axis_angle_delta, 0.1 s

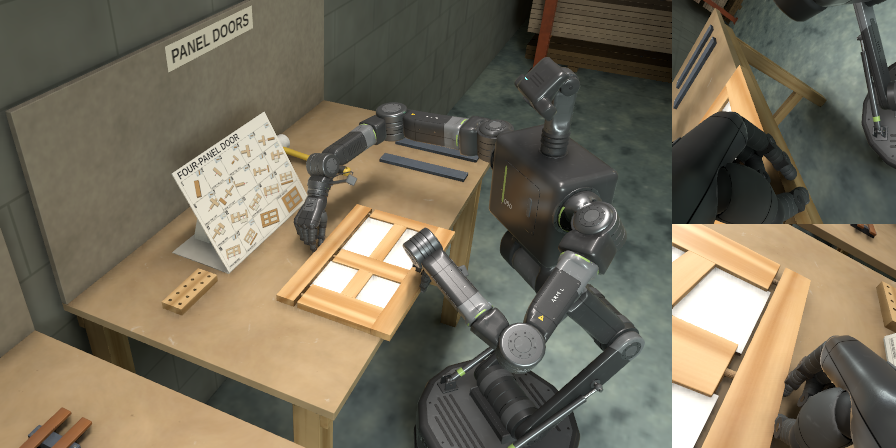R 535 -238 18, -14 17 -98, 78 63 0, 6, tips 10 37 123, 14 71 127, 6 44 74, -10 40 66, -22 39 60. L 330 2 17, 13 -16 -98, 76 65 -1, 2, tips 22 -34 124, 20 -58 125, 7 -43 74, -10 -40 66, -22 -39 59. Base. Camera 985 1160 1100, -28 -78 -57, -94 33 1

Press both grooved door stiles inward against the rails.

right position: 0.2 -0.2 0.0; rotation: 0.10 0.10 0.99 0.8; gripper: 0.3; thumb: 0.8 -0.5 0.1; index: 0.3 -1.5 -0.3; middle: 0.0 0.0 0.1; ring: 0.0 0.0 0.0; little: 0.0 0.0 -0.1
left position: 0.1 -0.1 0.0; rotation: -0.67 -0.49 0.55 0.6; gripper: 0.4; thumb: -1.1 0.0 0.0; index: -0.4 -0.3 0.0; middle: 0.0 0.0 0.0; ring: 0.0 0.0 0.0; little: 0.1 0.0 -0.1
base: 0.0 0.0 0.0
